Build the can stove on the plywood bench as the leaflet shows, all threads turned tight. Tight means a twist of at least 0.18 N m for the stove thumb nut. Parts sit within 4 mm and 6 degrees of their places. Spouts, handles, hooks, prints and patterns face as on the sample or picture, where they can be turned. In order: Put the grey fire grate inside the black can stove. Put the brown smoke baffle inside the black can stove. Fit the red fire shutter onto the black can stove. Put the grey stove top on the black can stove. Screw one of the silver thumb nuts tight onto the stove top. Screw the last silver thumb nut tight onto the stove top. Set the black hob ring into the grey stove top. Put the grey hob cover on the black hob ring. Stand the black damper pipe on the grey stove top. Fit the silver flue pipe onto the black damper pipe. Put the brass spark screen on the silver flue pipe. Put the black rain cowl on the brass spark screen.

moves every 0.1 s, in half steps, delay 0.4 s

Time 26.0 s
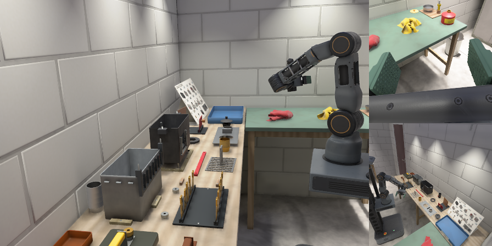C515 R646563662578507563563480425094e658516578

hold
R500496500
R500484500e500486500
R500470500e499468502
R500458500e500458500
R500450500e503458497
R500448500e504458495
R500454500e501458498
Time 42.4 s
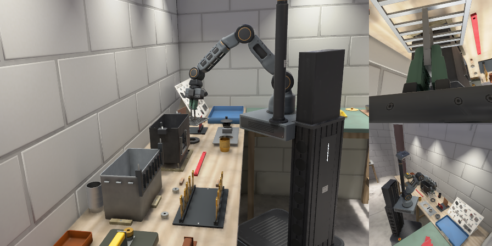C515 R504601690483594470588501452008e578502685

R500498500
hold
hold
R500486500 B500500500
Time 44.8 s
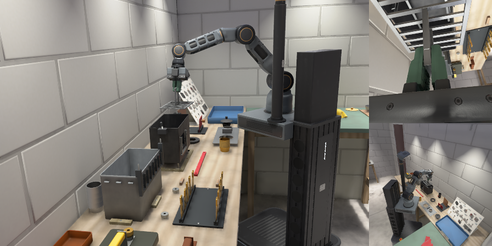C515 R484568642489594468596501471008e573503669

R476524441497494501500
R485520463
R494516481500498500500
R498508493
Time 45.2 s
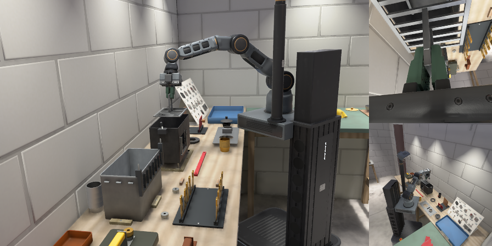C515 R476572622492594468598501478008e563514660

hold
hold
hold
hold
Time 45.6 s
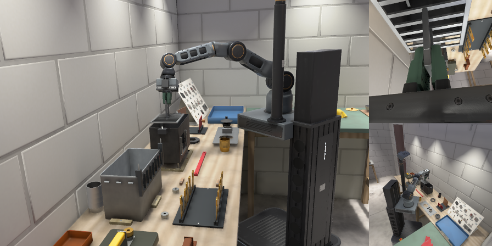C515 R474577615493594467598501481008e558522655

R502508507
R502518513
R500524513497502501500
R500524511
R502522507500500500500
R501520503
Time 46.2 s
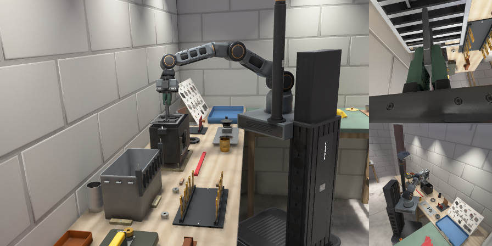C515 R474578615493594467598501481008e558522655

R500522500
R500526500
R500538500
R500554500
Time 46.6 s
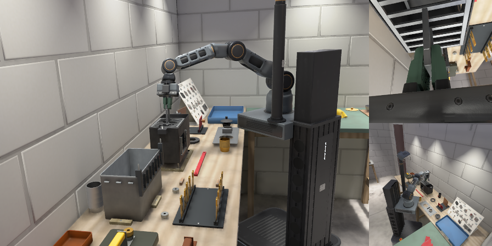C515 R474583617492594466598501480008e558521656

R500564500
R500568500
R499566502
R502566501
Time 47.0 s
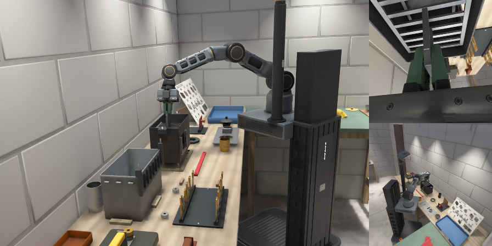C515 R473591617492594466598501480008e557523656

R502558501
R500546500
R499532502
R499520502
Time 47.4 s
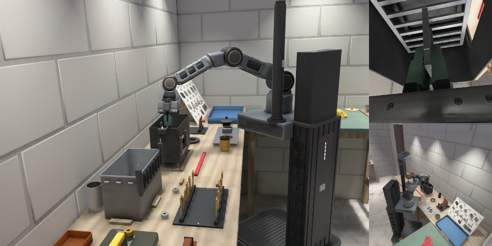C515 R473605617492594466598501480008e554529655

R502508501
hold
R500500500
hold
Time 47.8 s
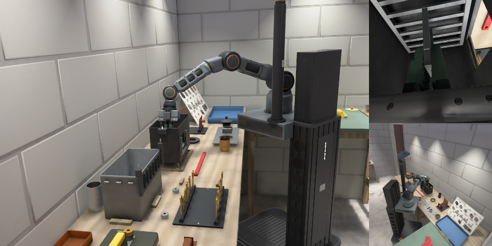C515 R473615617492594466598501480008e552533654

R500500500500500500516
hold
hold
hold
hold
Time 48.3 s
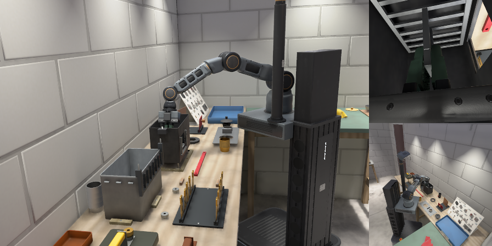C515 R473615617492594467598501480008e552534654

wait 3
R500486500
R500470500
R500444500
R503424503500500500509
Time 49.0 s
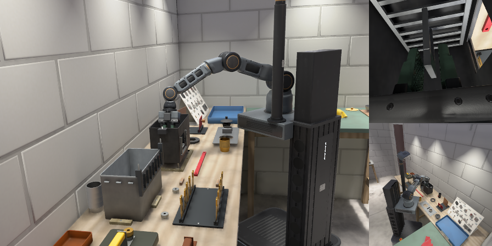C515 R473616617492594467598501480024e552534654

R504412518
R506416536504502499500
R508432560510502497500
R510452580512504496500
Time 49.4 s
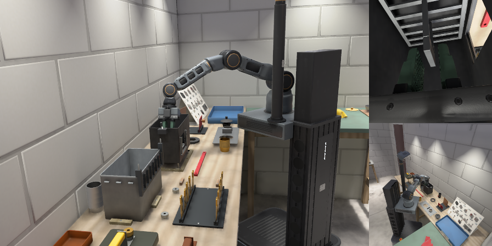C515 R473609617492594467598501480024e553531655

R511470595513504494500
R511482601513504494500
R509492605515504495500
R509498605517506495500
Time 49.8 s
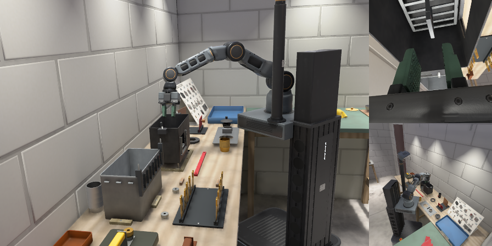C515 R475592624492595470598501479033e558521658

R511502608517506495500
R511506608517506495500
R510510610517506495500
R511514608515504495500
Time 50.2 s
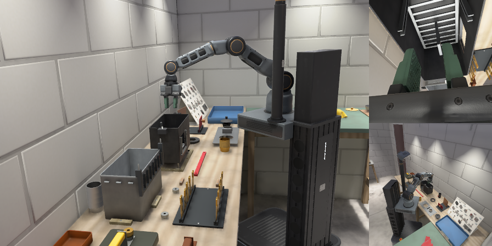C515 R477587646495598479597500476033e560516666

R512514610515504495500
R512516610517506495500
R512518610517506495500
R513518608517506495500
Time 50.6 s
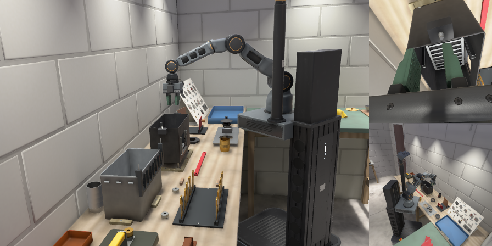C515 R479589669498600491596499471033e561514674

R511518608517504495500
R510518610517504495500
R511518608517506495500
R513518608517506495500
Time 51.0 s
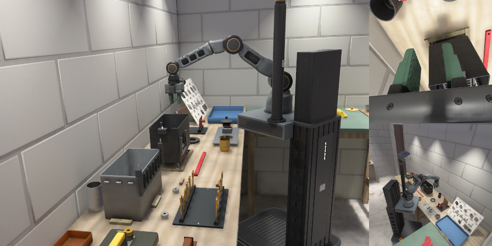C515 R482592693502600502595499468033e561515682

R513520608516506497500
R511522608514504496500
R511522608515504495500
R512524604517506495500
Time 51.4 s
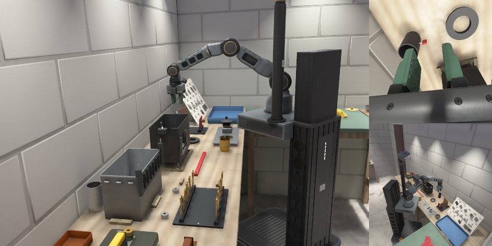C515 R484596716506599514593500464033e559519690

R510524591514504496500
R508524573511504498500
R506520549
R503516527504500499500
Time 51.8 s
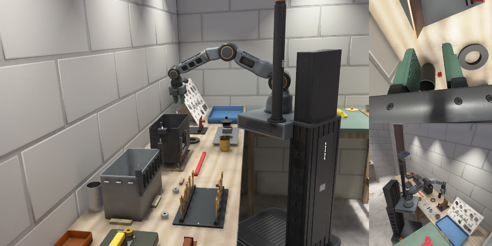C515 R487600740510597524592500461033e557526699

R502508511
hold
R500500500
hold
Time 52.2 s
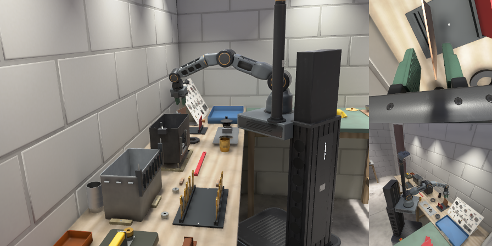C515 R489606756513594531591501458033e556534705

R498502499
R499512497
R501526498
R502538501499502497500
R501544503
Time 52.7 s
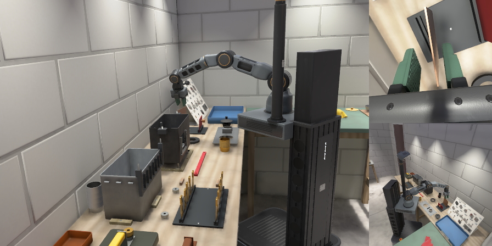C515 R489607757513594532591502458033e556535706

R501538503
R503526503
R501512503
hold
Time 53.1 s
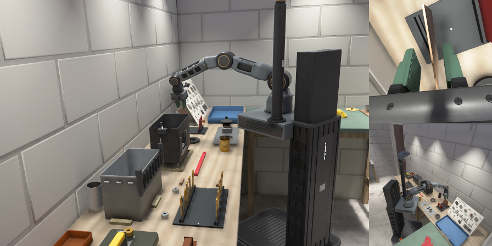C515 R489612757514594532591501458033e555538706

hold
R500498500500498500468
hold
R502500501500500500500
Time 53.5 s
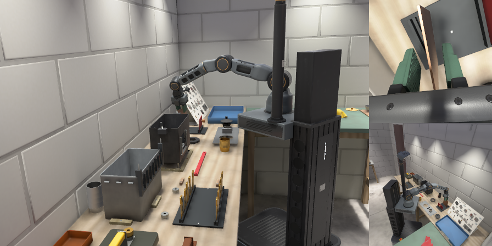C515 R490618758514594531591500457033e554541707

hold
hold
hold
hold
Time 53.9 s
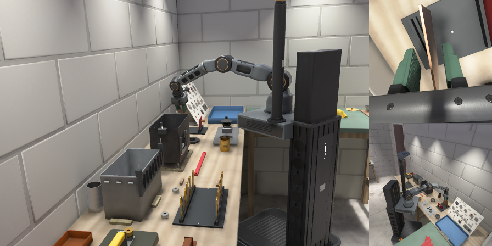C515 R490618758514594531591500458029e554541707

hold
hold
hold
R500488500
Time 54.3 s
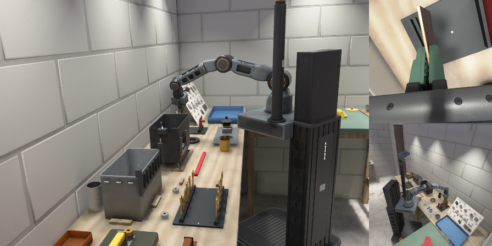C515 R490618758514594531591501458003e554541707

R500474500
R499456497
R499446491500496500500
R496440469500486500500
R495442447500478500500
R493440430500470500500
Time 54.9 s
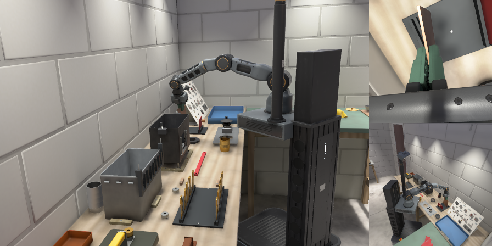C515 R490614758514594531591500458003e554540707

R491442423500464500500
R491444418500462500500
R491448416500464500500
R491450416500464500500
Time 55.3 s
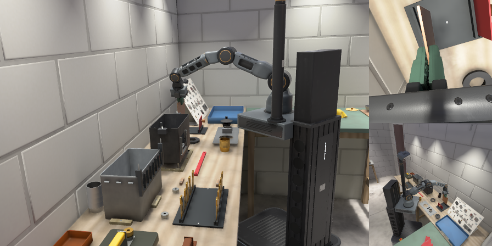C515 R489602750510594533595500469003e557530702

R493450417498462499500
R493450419498464499500
R491452418500464500500
R491454418500464500500
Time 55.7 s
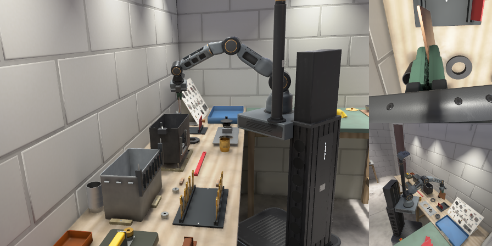C515 R487591732501594535600501496003e562516693

R491454416500464500500
R493454417500464500500
R493454419500462500500
R493454419500462500500
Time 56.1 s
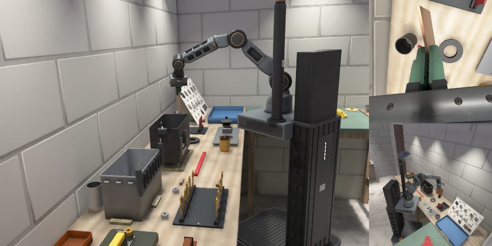C515 R485581714491594534597500524003e567508684

R493456419498464499500
R493458417497464501500
R493460417499464502500
R493462417500462500500
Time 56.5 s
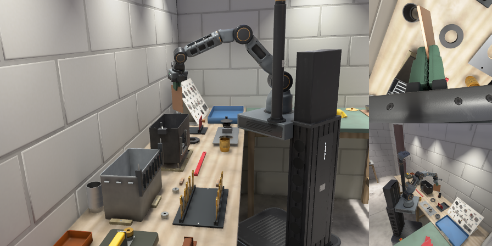C515 R483571696483594530587500550003e573502677

R493464417500464500500
R495468418500464500500
R497472418500464500500
R495476420499462502500
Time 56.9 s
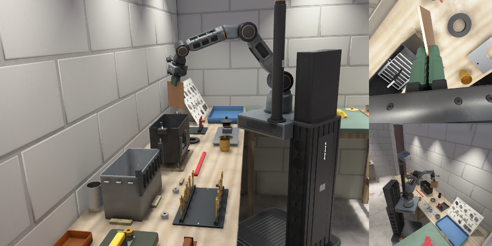C515 R481563678475594524570500571003e577500672

R493484419497464501500
R491496423498466499500
R491510429500468500500
R492526446500476500500
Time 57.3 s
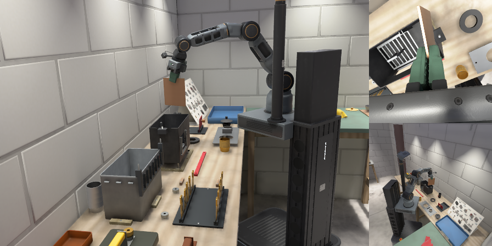C515 R480556661470594517548500588003e578499667

R496538463500484500500
R497536480500492500500
R500526494
R500512500
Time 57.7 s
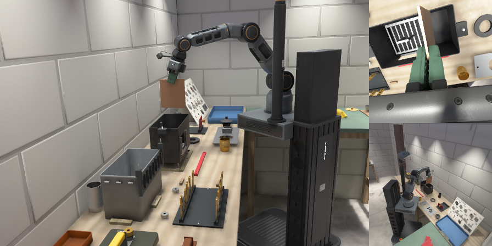C515 R478557645466594508525500597003e577501662

hold
hold
hold
hold
